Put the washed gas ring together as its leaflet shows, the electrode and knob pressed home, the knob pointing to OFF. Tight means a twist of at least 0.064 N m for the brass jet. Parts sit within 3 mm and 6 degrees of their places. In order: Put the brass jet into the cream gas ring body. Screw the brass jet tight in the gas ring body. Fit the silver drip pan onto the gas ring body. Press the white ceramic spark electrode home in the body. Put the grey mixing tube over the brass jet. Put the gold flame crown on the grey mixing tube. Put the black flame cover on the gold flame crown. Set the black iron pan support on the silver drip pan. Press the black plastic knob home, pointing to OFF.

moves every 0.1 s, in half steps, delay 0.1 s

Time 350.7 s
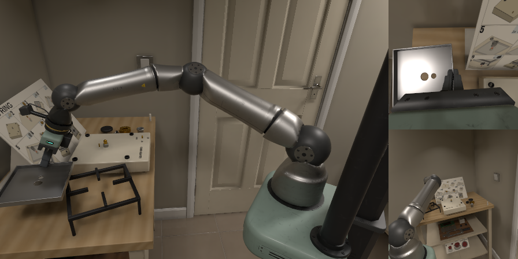C527 R398613408458590487470499595003e511549446

R598514526497460499500
R588520525497464499500
R569522520497472499500
R549520513499480498500
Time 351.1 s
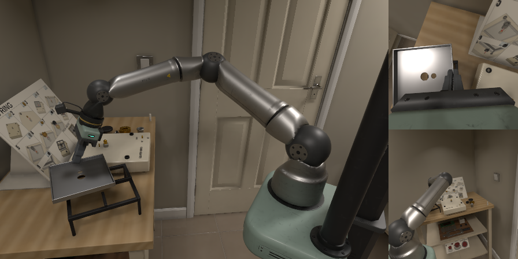C527 R419616414463590476445499583003e524548463

R527516507499490498500
R511510503
hold
hold
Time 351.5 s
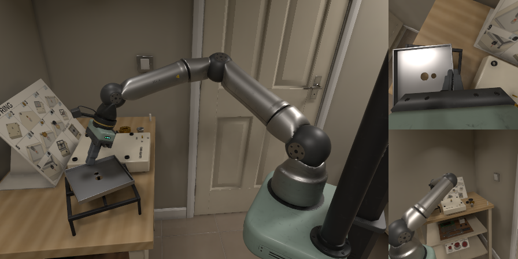C527 R424619416465590474439500579003e527549465

hold
R500504500497498499500
R499508498
R499514498496500498500
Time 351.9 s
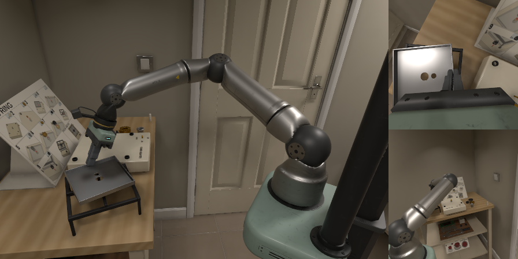C527 R424620416466590472438501579003e526550466

R499518498
R500518500
R500516500
R500512500
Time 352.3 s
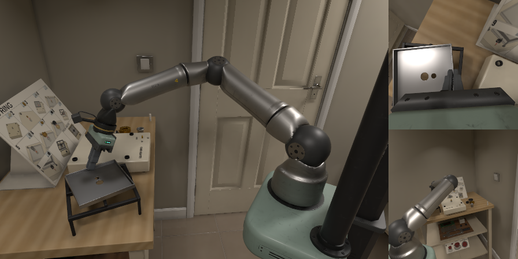C527 R424624415466590472439502579003e525552466

R500506500
R503502501
hold
R500502500
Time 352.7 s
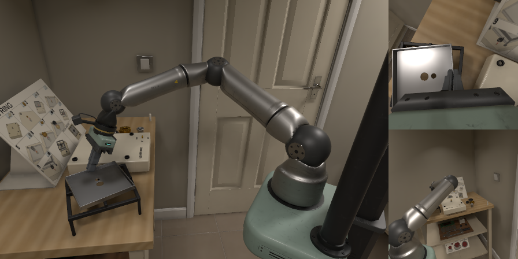C527 R424624415466590472439502579003e525553466

hold
hold
R500504500500500500519
hold
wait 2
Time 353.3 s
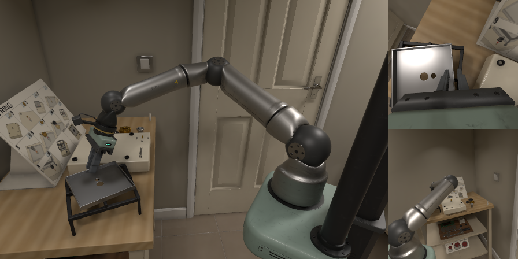C527 R424625415466590472439502579021e525553466

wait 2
R500496500
R501490497500504500500
R500482493500514500500
R499478487500526500500
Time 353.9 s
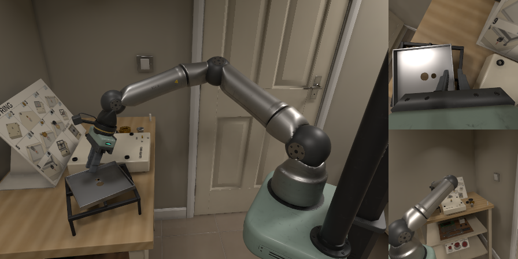C527 R424623415466590473441502581022e526550465

R495476475502544499500
R493476467501558497500
R493478460501568497500
R493484460503574498500
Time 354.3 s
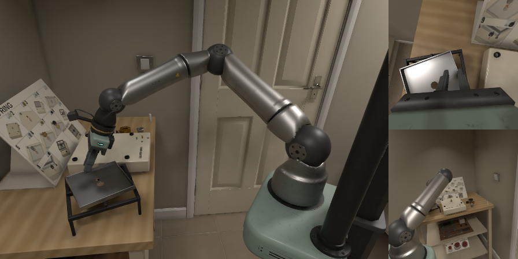C527 R423618409459590487474502597022e524535451

R493488456502576499500
R495492455501576497500
R497496455500576496500
R498500453501574497500
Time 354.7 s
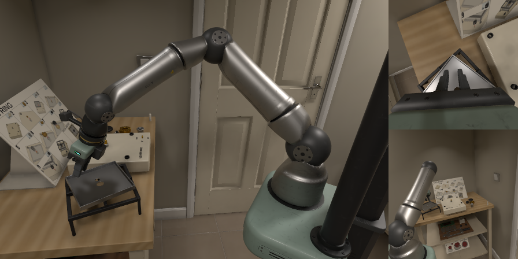C527 R422616399461591512531501595022e517526429

R498504457501568497500
R497508463499560498500
R498510473499546498500
R499510482500530500500
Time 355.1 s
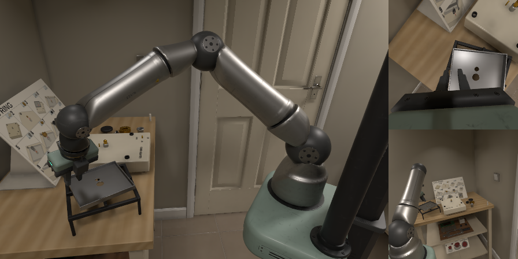C527 R421617390473592528573500569022e510530414

R500510493500516500500
R499510498
hold
hold
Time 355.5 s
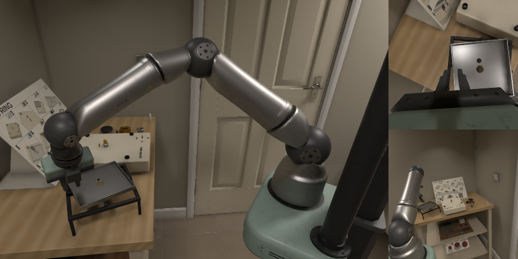C527 R421619389476592531580500561022e508532412

hold
R498504501
R498508501
R498512504
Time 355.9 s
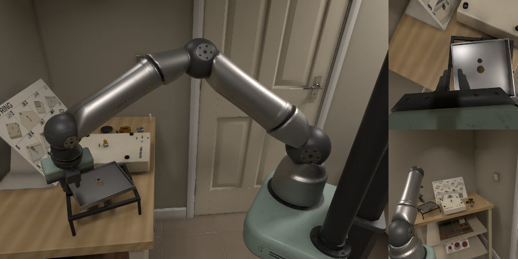C527 R421620389476592531579500561022e508532412

R498516504
R498518504
R497516502
R498510501
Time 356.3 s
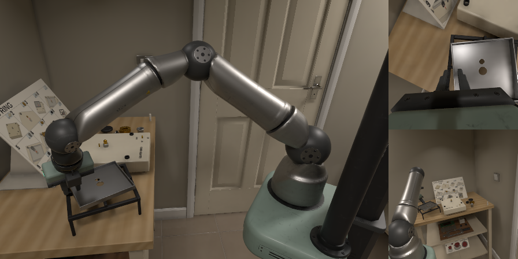C527 R421624389476592531579500561022e507534412

R498506501
hold
hold
R500500500500500500479
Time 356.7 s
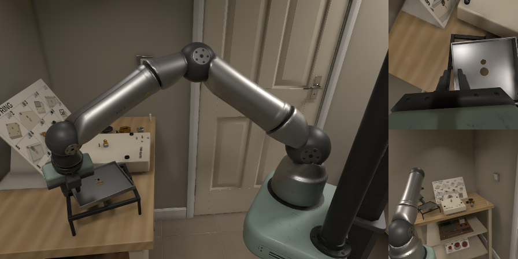C527 R420624389476592531579500561022e507534412

hold
hold
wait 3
R501496502
R502488503
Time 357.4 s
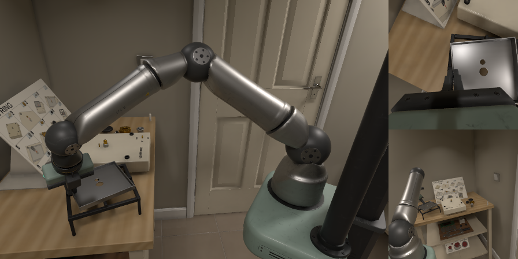C527 R420624390476592531579500561003e507534413

R500480512500494500500
R501476525502486499500
R502474547502476499500
R503476565500466500500
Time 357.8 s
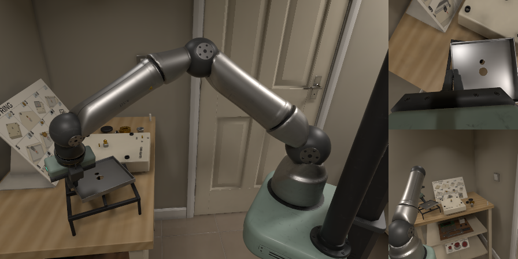C527 R420620395473592528572500569003e510530418

R503478581499456498500
R504484590499452498500
R504488595500450500500
R504494595502448499500
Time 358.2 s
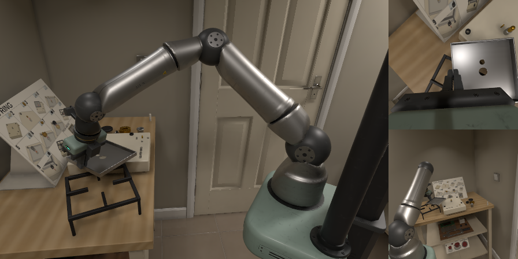C527 R421616415465592516543500590003e520527435

R504498595502448499500
R504502595500450500500
R505504589500454500500
R504504579500458500500
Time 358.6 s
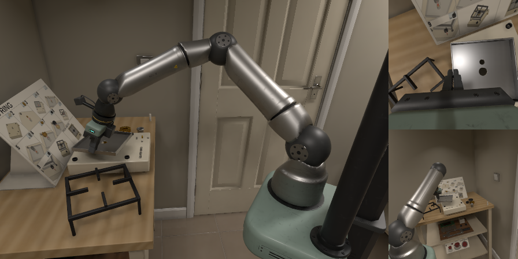C527 R421616436461592502506500600003e528534455

R504506560502466499500
R503508542503478501500
R500508521503488501500
R500506507
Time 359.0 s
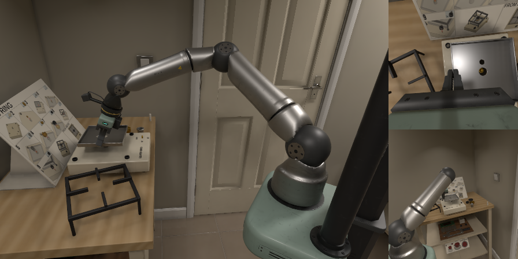C527 R422618446461592495487500599003e531540463

R501504502
hold
hold
R500500500500500500500
hold
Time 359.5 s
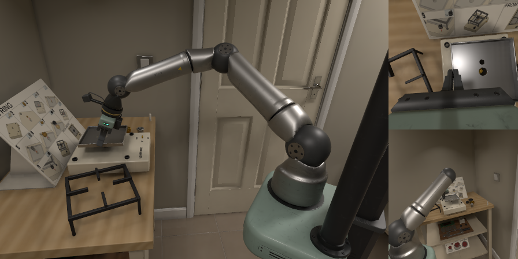C527 R422618446461592495487500599003e530541463

hold
R500502500503500501500
R500508500505500501500
R499514498
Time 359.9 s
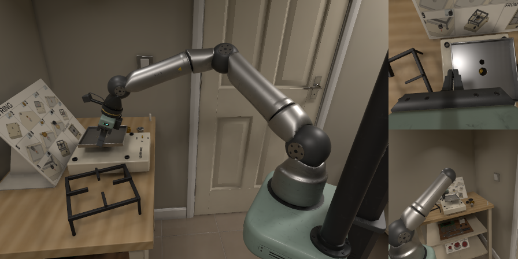C527 R422619446461592496487499599003e530540463

R500518500503500501500
R500522500
R500522500
R500522500
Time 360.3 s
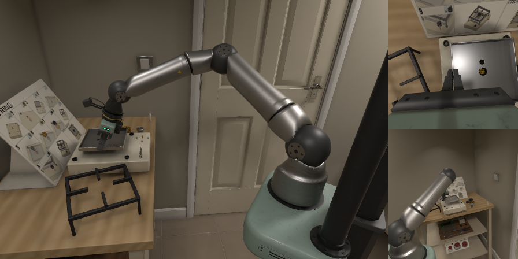C527 R422624446461592497487498599003e529542463

R500522500
R500518500
R500516500
R500510500
